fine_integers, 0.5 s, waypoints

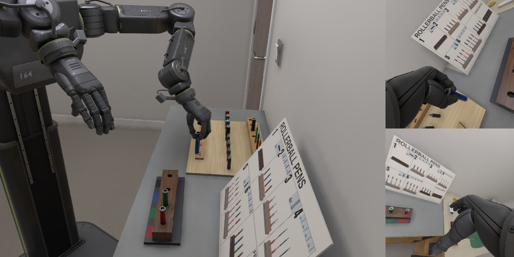R 510 -147 349, 0 0 -100, 100 0 0, 81, tips 13 -10 103, 18 89 104, 3 90 105, -11 90 102, -24 88 86. L 503 228 143, 0 0 -100, -100 -9 0, 6, tips 13 -29 104, 20 -48 105, 5 -48 106, -8 -36 48, -18 -35 43. Base. Camera 977 -480 616, -51 73 -46, 81 58 2
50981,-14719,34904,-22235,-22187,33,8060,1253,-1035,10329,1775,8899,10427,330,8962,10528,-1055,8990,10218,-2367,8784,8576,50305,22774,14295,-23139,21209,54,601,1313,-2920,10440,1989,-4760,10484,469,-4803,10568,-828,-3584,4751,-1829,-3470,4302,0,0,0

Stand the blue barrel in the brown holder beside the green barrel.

50978,-14833,34865,-22234,-22178,12,8060,1252,-1034,10329,1776,8898,10428,330,8961,10529,-1056,8989,10218,-2367,8783,8577,50815,7495,12579,-21245,23188,130,0,1402,-3989,10104,1890,-4358,10350,525,-4284,10371,-834,-3598,4733,-1803,-3471,4349,6,-3,-3
